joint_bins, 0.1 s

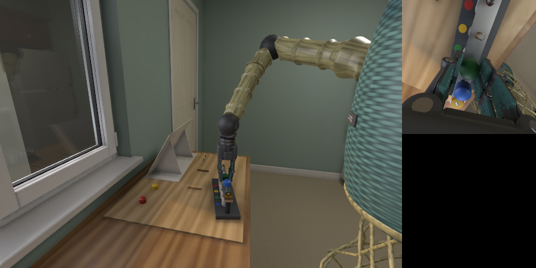R joints 110 43 35 125 -102 -49 -35, 552 -222 143, 0 0 -100, -91 -42 0, 30. Torso joints 821. Base. Camera 332 539 563, 39 -88 -28, -91 -41 1

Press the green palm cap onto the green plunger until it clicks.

128 128 128 128 128 128 128 0 128 128 128 128
